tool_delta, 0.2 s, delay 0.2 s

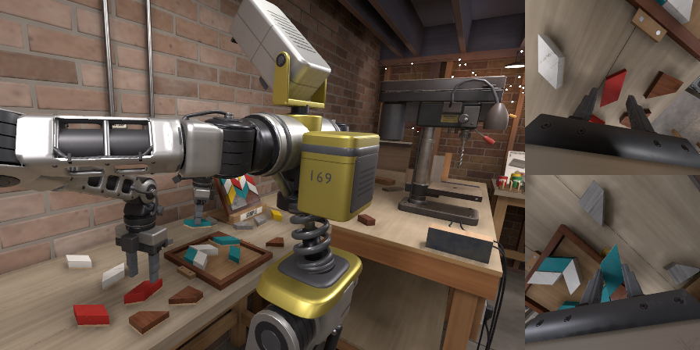R -212 351 897, -12 99 -3, -29 0 96, 33. L -270 377 592, 0 100 0, 94 0 -33, 51. Base. Camera 439, 1 20 98, 100 -4 0

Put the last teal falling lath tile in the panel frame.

R460391500500500504495
